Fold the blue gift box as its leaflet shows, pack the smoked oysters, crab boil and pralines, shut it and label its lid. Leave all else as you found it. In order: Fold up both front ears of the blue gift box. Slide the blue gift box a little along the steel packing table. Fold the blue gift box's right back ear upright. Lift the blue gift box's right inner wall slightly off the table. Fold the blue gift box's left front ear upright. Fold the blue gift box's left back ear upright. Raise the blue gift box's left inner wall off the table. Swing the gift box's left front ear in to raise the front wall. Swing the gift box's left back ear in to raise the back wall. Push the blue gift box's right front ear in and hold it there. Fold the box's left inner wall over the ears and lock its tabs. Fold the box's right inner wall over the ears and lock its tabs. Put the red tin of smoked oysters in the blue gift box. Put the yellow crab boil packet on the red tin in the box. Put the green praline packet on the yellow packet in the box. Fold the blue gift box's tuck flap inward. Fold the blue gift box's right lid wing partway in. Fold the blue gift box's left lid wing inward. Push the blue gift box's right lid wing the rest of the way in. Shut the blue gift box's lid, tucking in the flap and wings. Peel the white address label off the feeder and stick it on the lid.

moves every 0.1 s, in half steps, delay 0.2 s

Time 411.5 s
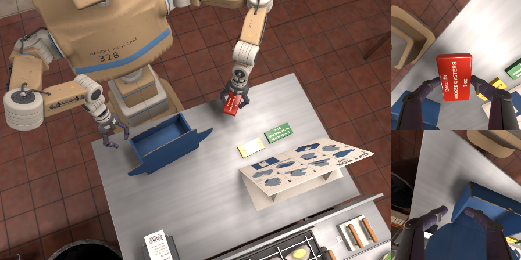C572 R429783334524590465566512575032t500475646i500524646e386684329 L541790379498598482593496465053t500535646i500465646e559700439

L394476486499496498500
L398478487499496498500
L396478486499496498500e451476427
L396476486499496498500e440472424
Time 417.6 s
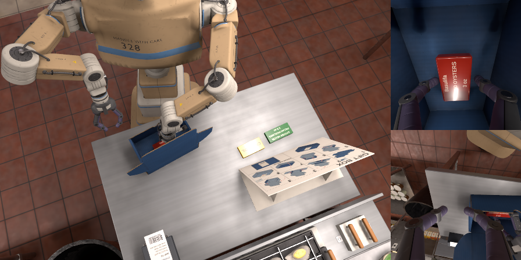C572 R418783350506590458592512538032t500475646i500524646e377684365 L472811338485598492549500413072t500546646i500457646e525715364

Li500495500
hold
L501494504
L501470504i500501500
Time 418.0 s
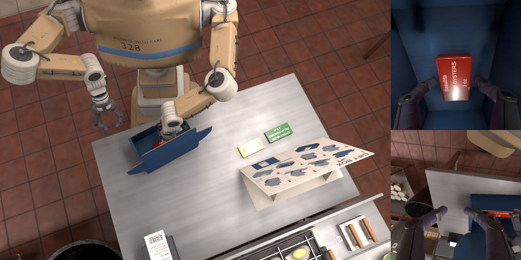C572 R418783350506590458592512538032t500475646i500524646e377684365 L472811338484598492549500413072t500544646i500455647e525715364

L501438504t500497500i500506500
L503414507t500493499i500512499
L505406515t500492499i500513499
L514416536t500497500i500506500e525440508
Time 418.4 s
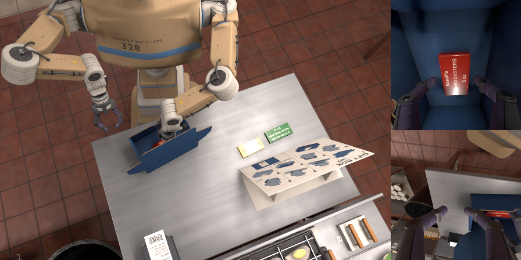C572 R418783350506590458592512538032t500475646i500524646e377684365 L472804338485598491549500413068t500542646i500456647e527708364

L523434561t500505501i500495501
L530454583t500510501i500489501
L535472596
L538486603502502499500
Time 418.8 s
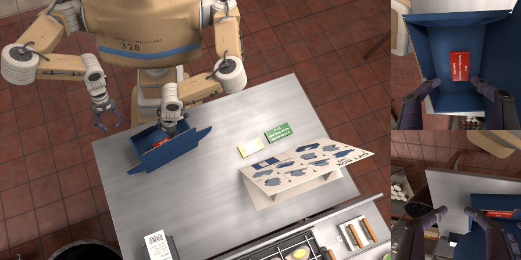C572 R418783350506590458592512538032t500475646i500524646e377684365 L475788347484598491549500413061t500540646i500462647e535698366

L538494601502504499500
L544498584
L555502562e545496510
L569506530502502500500e566500517
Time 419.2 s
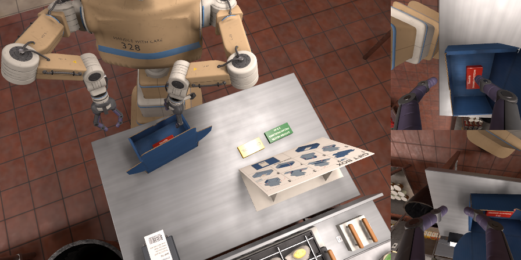C572 R418783350506590458592512538032t500475646i500524646e377684365 L482785367484598491548499412074t500546646i500455647e542696367

L582508503
L592510476
L593510460500502498500
L597510453500502498500
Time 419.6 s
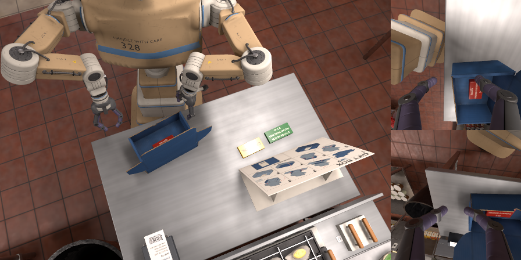C572 R418783350506590458592512538032t500475646i500524646e377684365 L497787371484598492547500412075t500546646i500455647e559697372

L597510453500502500500
L597512453500502500500
L597510453
L598510451499502498500e542508541
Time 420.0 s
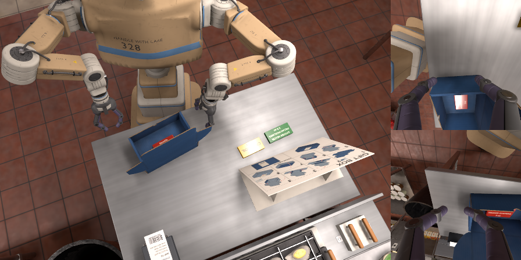C572 R418783350506590458592512538032t500475646i500524646e377684365 L517790361484598492546501411075t500546646i500455647e577702383

L595510452e533504534
L593508452499502498500
L593508452
L595510452498502500500
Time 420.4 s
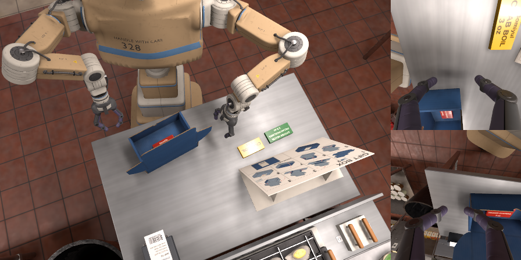C572 R419783350506590458592512538032t500475646i500524646e377685365 L537792351484598493545501411075t500546646i500455647e585703391

L597512453498502500500
L595510452499502498500
L587508454499502498500
L554502471
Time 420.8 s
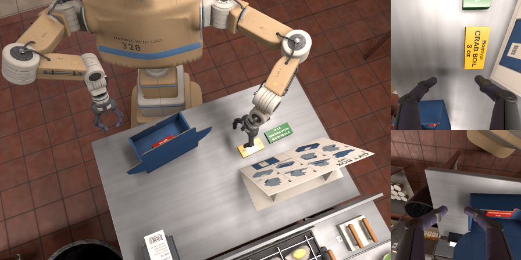C572 R419783350506590458592512538032t500475646i500524646e377685365 L558795340483598493543501410075t500546646i500455647e586706393

L521498490
hold
hold
hold
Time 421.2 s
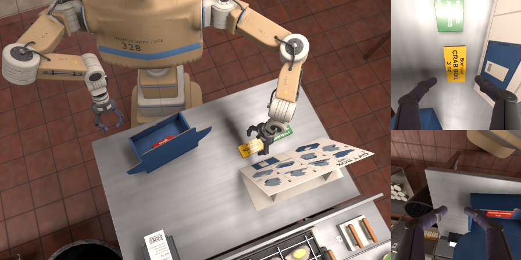C572 R419783350506590458592512538032t500475646i500524646e377684365 L568796335484598493543500410075t500546646i500455647e585706391

hold
L498528501
L497556503
L499562504
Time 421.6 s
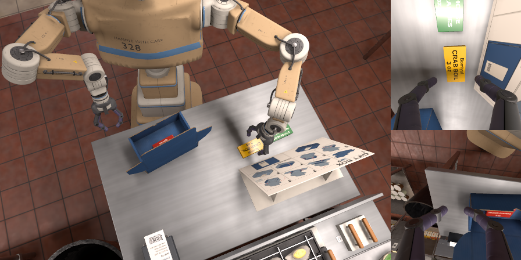C572 R419783350506590458592512538032t500475646i500524646e377684365 L568796335484598492543500410075t500546646i500455647e585707391

L498550501t500495500i500506500
L497538503t500489500i500512500e489516485
L497532503t500489500e491516488
L497516503t500489500i500511500e494510492
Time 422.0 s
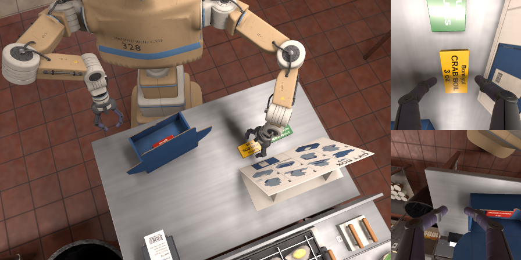C572 R419783350506590458592512538032t500475646i500524646e377684365 L568810335484598493543500410065t500541646i500460647e583713388

Lt500497499i500506499
L500500502t500495498i500510498
Lt500493498i500514497
Li500513498
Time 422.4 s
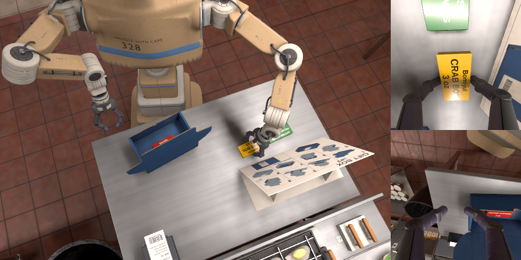C572 R418783350506590458592512538032t500475646i500524646e377684365 L567812335484598493543500410053t500535646i500465647e583714388

Lt500491499i500514498
hold
L500494502t500491499
L500474502
L498446501
L493420504
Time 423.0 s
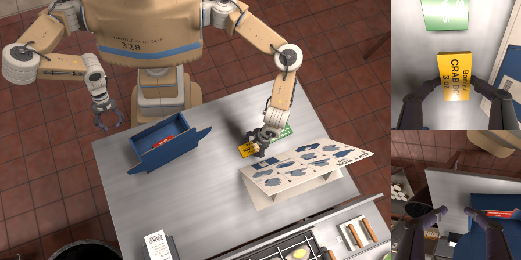C572 R419783350506590458592512538032t500475646i500524646e377685365 L568812335484598493543500410051t500534646i500467646e583713388

L485410511
L461422528
L434444544
L420462553502498500500
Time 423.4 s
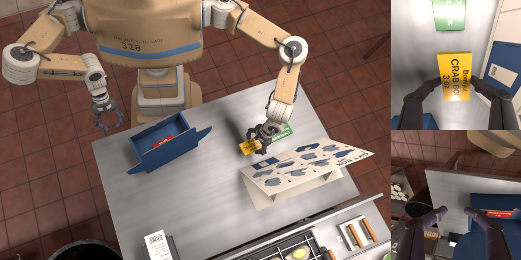C572 R419783350506590458592512538032t500475646i500524646e377684365 L566797336484598492543499410051t500534646i500467646e586705393

L412466560
L410470559e496482499
L408470561502498500500
L408470561
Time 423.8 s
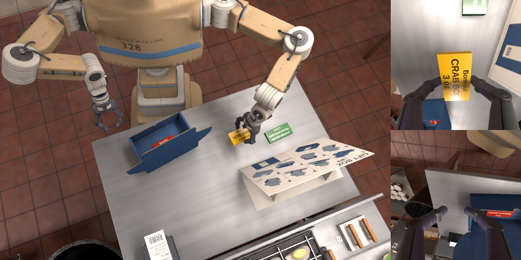C572 R419783350506590458592512538032t500475646i500524646e377684365 L550789347484598492544499410051t500534646i500467646e588702396

L407470563
L408472561
L408472561502498500500
L409472557e447466455
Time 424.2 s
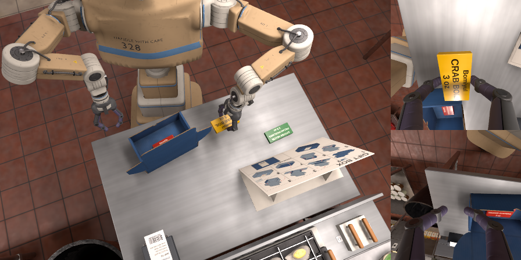C572 R419783350506590458592512538032t500475646i500524646e377684365 L531784359485599492545499411051t500534646i500467646e584698391

L408472550501498502500e437460454
L410474534e429468453
L414478515500498500500e423476451
L416484489e420484455
